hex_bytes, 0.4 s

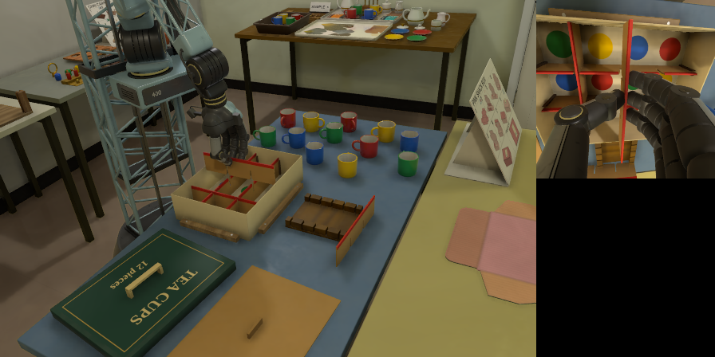R -161 628 1153, 7 99 11, 48 -13 87, 0, tips 0 -12 175, 30 9 177, 0 9 177, -30 9 178. Base. Camera 767, -4 52 85, 100 8 0

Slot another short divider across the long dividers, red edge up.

7F47D09847FF811801FFF800800800800800800800800800800800800800800800
